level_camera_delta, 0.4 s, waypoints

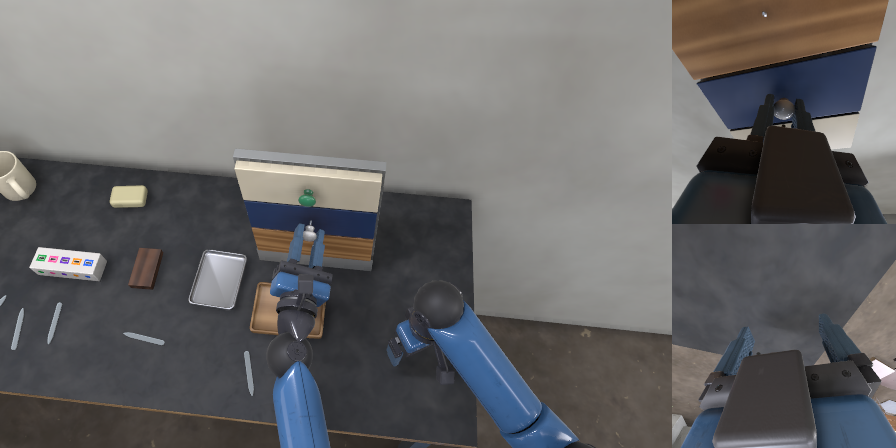R 159 968 278, 0 100 0, 92 0 40, 94. L -48 829 445, 11 0 99, -92 -37 11, 28. Camera 1039, 0 87 49, 100 0 0

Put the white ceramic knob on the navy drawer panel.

R501499500 L500499508500499501472
